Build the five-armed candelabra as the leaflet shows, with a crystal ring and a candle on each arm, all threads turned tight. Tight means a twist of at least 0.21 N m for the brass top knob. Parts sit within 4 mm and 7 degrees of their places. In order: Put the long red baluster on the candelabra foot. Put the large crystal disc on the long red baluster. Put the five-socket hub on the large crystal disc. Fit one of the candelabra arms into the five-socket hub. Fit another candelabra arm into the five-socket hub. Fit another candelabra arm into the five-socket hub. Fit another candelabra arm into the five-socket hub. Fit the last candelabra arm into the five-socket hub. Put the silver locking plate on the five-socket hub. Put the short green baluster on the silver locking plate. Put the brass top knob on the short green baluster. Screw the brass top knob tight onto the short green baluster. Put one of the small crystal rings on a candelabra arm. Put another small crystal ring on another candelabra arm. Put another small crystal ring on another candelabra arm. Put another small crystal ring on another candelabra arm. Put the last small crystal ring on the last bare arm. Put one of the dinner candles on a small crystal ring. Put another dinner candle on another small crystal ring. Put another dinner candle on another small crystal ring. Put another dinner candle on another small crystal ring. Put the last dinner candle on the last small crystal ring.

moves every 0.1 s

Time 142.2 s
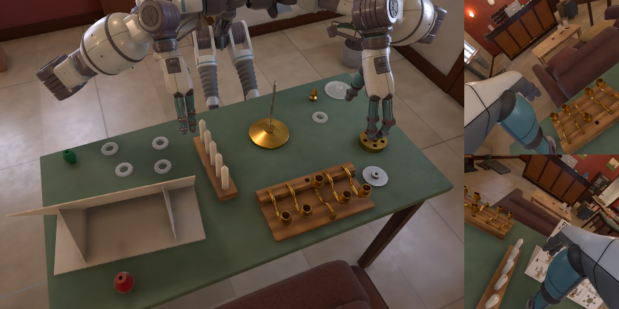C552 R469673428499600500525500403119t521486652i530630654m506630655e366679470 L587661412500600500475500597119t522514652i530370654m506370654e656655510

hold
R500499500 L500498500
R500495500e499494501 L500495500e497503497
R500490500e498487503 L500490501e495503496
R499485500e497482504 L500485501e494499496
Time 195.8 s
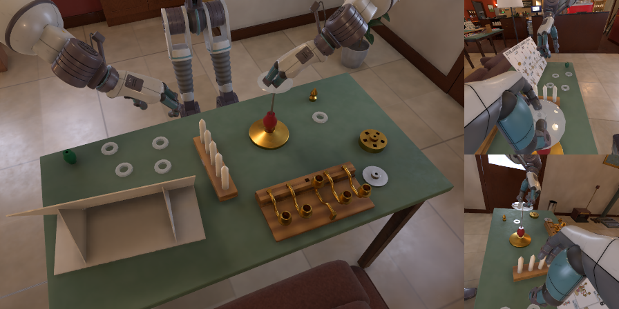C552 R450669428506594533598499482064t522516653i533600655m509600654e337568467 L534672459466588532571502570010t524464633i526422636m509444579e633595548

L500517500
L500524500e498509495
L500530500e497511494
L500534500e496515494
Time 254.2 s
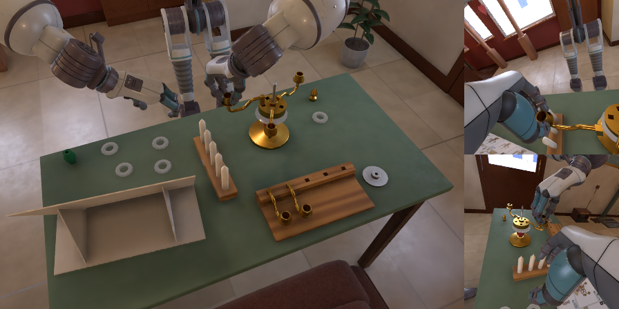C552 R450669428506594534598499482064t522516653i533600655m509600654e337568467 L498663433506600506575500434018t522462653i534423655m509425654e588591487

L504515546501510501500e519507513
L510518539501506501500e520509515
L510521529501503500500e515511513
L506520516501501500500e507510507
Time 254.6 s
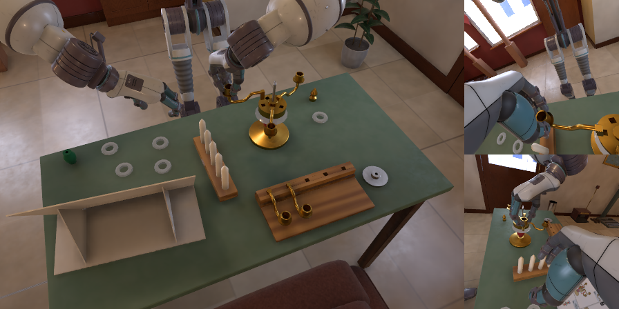C552 R450669428506594533598499482064t522516653i533600655m509600654e337568467 L500670449505600505568500426018t522462653i534423655m509425654e595595493

L502517506
L500511501
hold
hold
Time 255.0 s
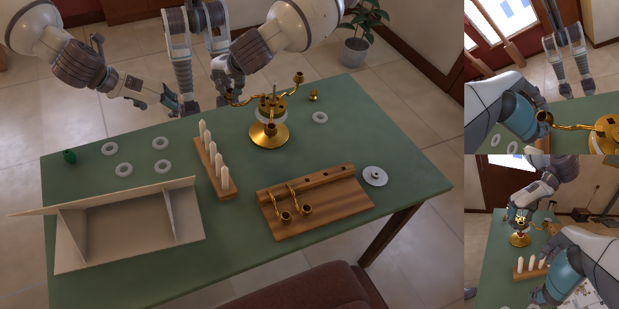C552 R450669428506594534598499482064t522516653i533600655m509600654e337568467 L500675451505600506567501426018t522462653i534423655m509425654e595597494

Li497514495m499509496
L500500501
L501503501
L502506501
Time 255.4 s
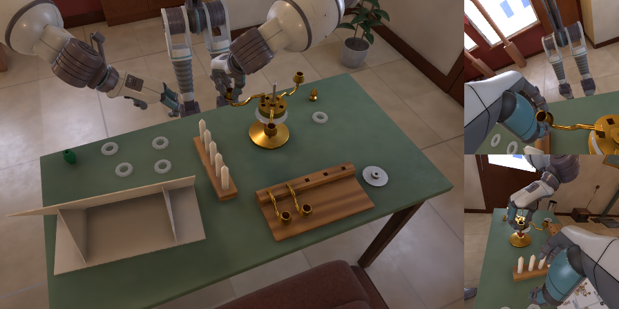C552 R450669428506594533598500482064t522516653i533600655m509600654e337568467 L501676451505600506567501426017t522462653i534423655m508425654e595598494

L502508501
L502506502
L502504501
hold
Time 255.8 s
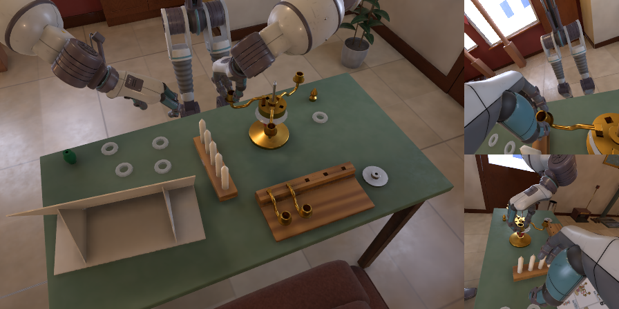C552 R450669428506594533598500482064t522516653i533600655m509600654e337568467 L502679452505600506567501426017t522462653i534423655m508425654e596599495

hold
hold
L499500500500501500500
L499501500501502499500
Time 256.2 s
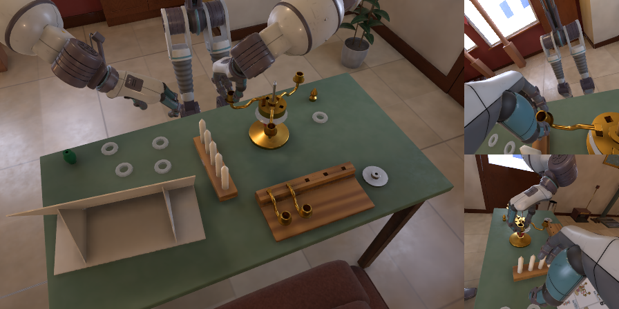C552 R450669428506594533598500482064t522516653i533600655m509600654e337568467 L501679452505600506567501426017t522462653i534423655m508425654e596599495

L500502500
L500502499
L499502500
L499501502
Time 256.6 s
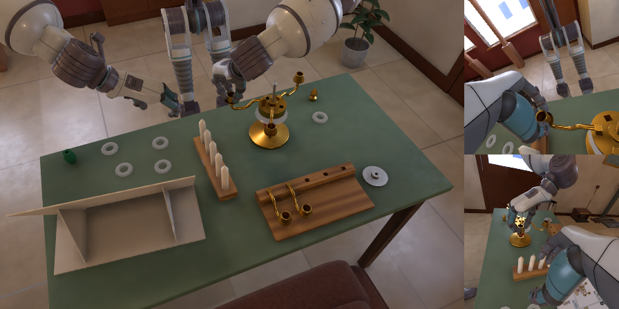C552 R450669428506594534598500482064t522516653i533600655m509600654e337568467 L501680451506600507566501425017t522462653i534423655m508425654e595600494

L499501501
L500501499
L500501499
L501501500
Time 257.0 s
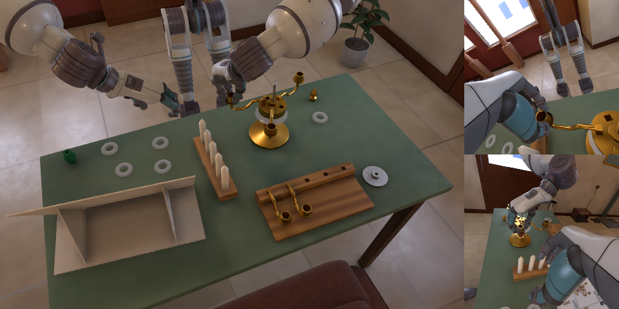C552 R450669428506594533598500482064t522516653i533600655m509600654e337568467 L501681452506600507566501425017t522462653i534423655m508425654e594600494

hold
L500501501
hold
hold
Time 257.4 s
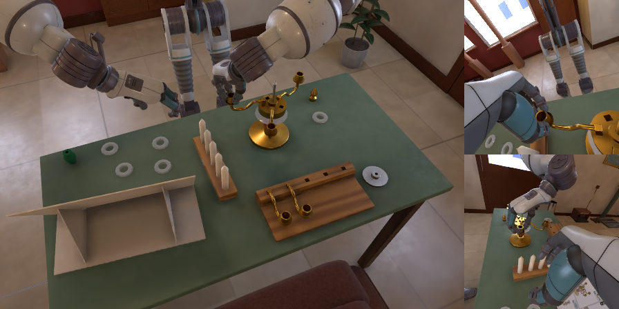C552 R450669428506594533598500482064t522516653i533600655m509600654e337568467 L501681452506600507566501425017t522462653i534423655m508425654e595601494

hold
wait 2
L500503499e500499500
L501507499500499501500e500501500
L501508500
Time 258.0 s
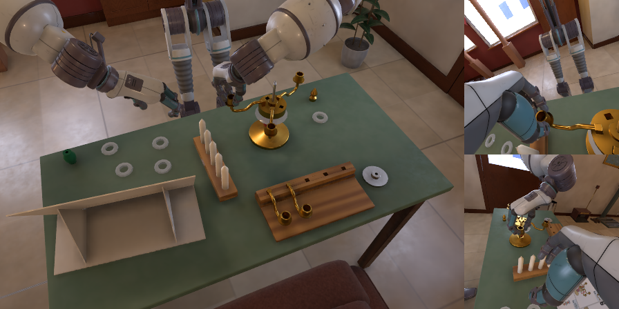C552 R450669428506594533598500482064t522516653i533600655m509600654e337568467 L502683451505600507567502426017t522462653i534423655m508425654e594601494

L501507500
hold
L500501500
hold
hold
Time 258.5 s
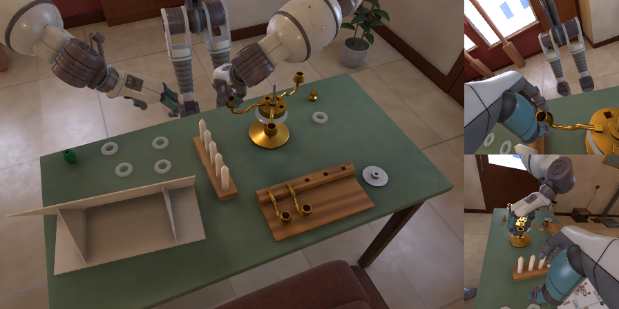C552 R450669428506594533598499482064t522516653i533600655m509600654e337568467 L502684451505600507567502426017t522462653i534423655m508425654e595602494

L500500500t501489497i498508498m500504499
Lt499500500i500501500m500501500
Lt500501500i500499500m500499500
hold
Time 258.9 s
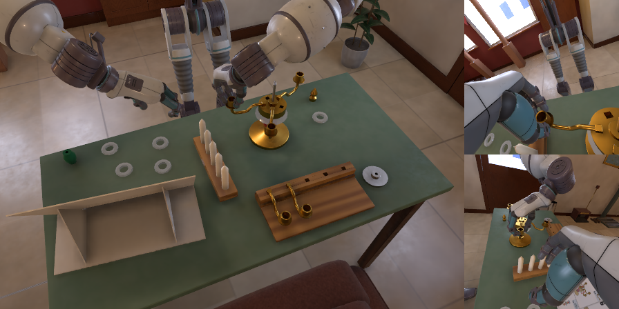C552 R450669428506594533598499482064t522516653i533600655m509600654e337568467 L502684451505600507567502426021t521464653i534421655m508424654e595602494

Lt500500499i500499500m500499500
L500500500m500499500
Lt500504500i500495500m500494500
Lt500509500i499491499m500489500
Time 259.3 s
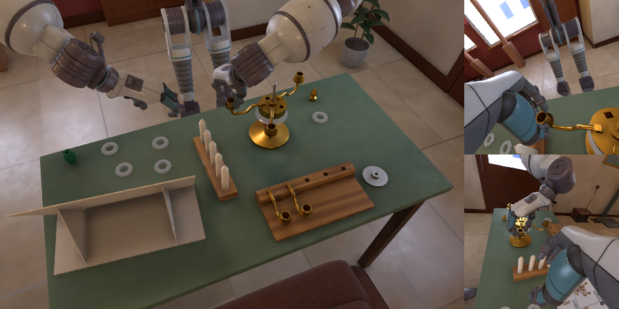C552 R450669428506594533598499482064t522516653i533600655m509600654e337568467 L502684451505600507567502426027t521466653i534418655m508419654e594602494

Lt500510500i500490499m501485499
Lt500506500m501490500
Li500497500m501497500
hold
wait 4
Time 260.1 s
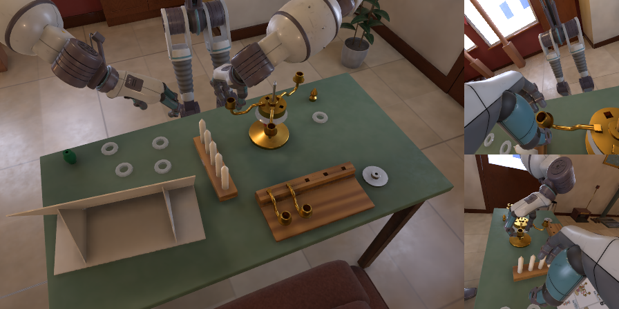C552 R450669428506594533598500482064t522516653i533600655m509600654e337568467 L502684451505600507567502426045t521474653i534410654m509409654e594602494

L500494500
L499485499
L501478496499497500500
L505476490499492500500e509486505
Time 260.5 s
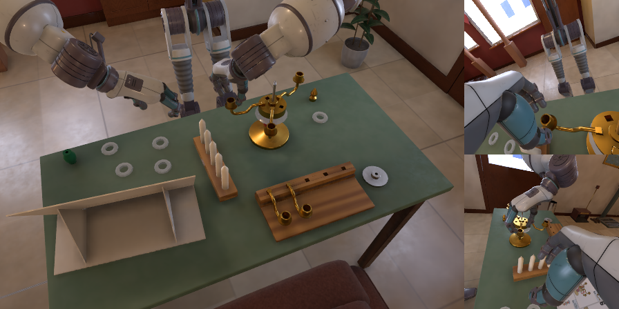C552 R450669428506594533598499482064t522516653i533600655m509600654e337568467 L502678450505600506569501428045t521474653i534410654m509409654e595600494

L510480485500487500500e511487507
L514486480500483500500e513492510
L515491479499481500500e514496511
L515491478499480500500e514495511
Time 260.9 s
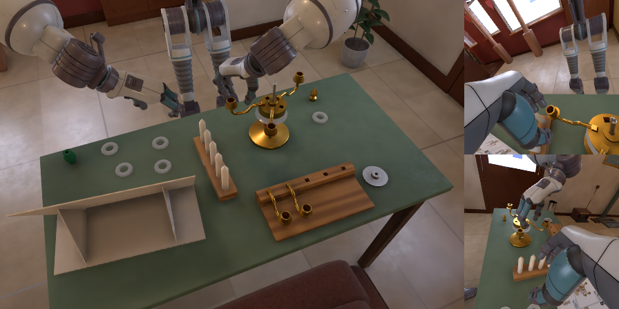C552 R450669428506594534598499482064t522516653i533600655m509600654e337568467 L507672442504600506585500447045t521474653i534410654m509409654e600596498

L515491478499481501500e513494511
L514490478499481501500
L514491479499481500500
L514491478499480500500
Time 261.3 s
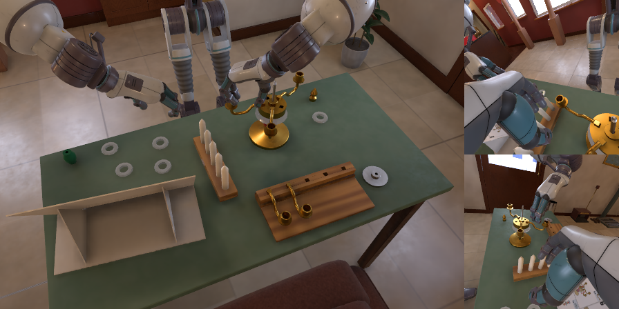C552 R450669428506594533598499482064t522516653i533600655m509600654e337568467 L513668433502600507596500473045t521474653i534410654m509409654e605594502

L515491478499480500500
L515491478498481500500e510491509
L515492479498481500500e509490509
L514492479498481500500e509491509
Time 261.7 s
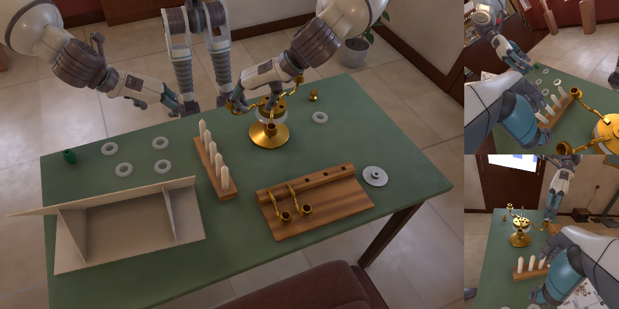C552 R450669428506594533598499482064t522516653i533600655m509600654e337568467 L520665424500600506600499501045t521474653i534410654m509409654e609590506

L514494479499481500500e508492507
L514497479499481500500e507493506
L515498478499480500500e506493506
L514500478499480500500e504493506
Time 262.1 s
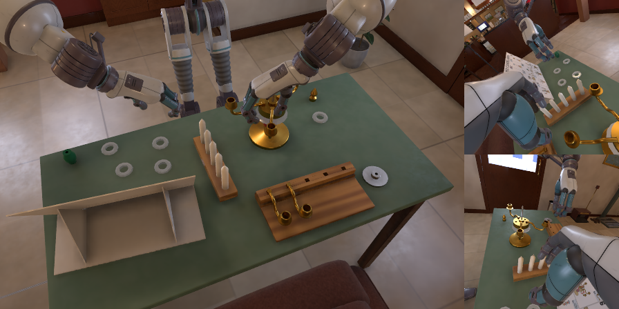C552 R450669428507594533598499482064t522516653i533600655m509600654e337568467 L526663415499600505596499529045t521474653i534410654m509409654e611587508

L514504479499481500500e503494504
L514507479498481499500
L514510479499481499500
L514511478499481499500
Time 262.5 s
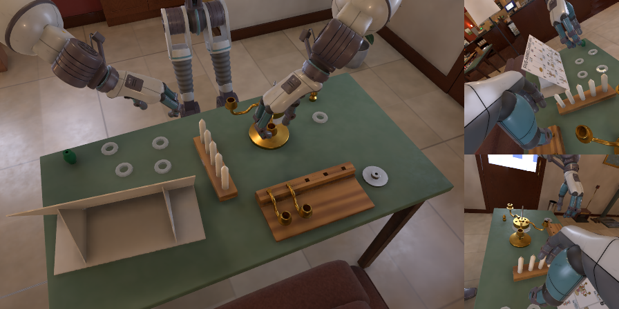C552 R450669428506594533598499482064t522516653i533600655m509600654e337568467 L532666406499600504584499555045t521474653i534410654m509409654e612585509

L514515478499481499500
L514518479499481499500e496493496
L513519479499481499500e494492493
L513520478499481499500e492492492
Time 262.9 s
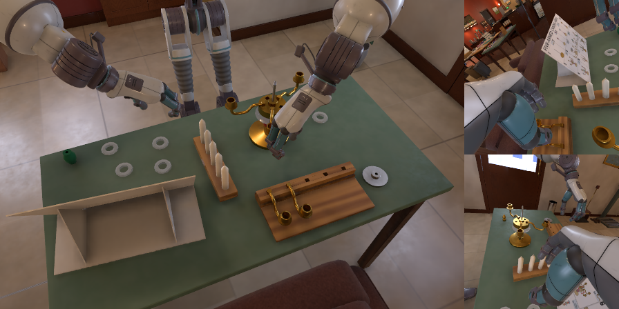C552 R450669428506594533598500482064t522516653i533600655m509600654e337568467 L538673396499600504565498576045t521474653i534410654m509409654e610583507

L513523479499480499500
L514523479499480499500
L514522479499481499500
L514523478499481499500
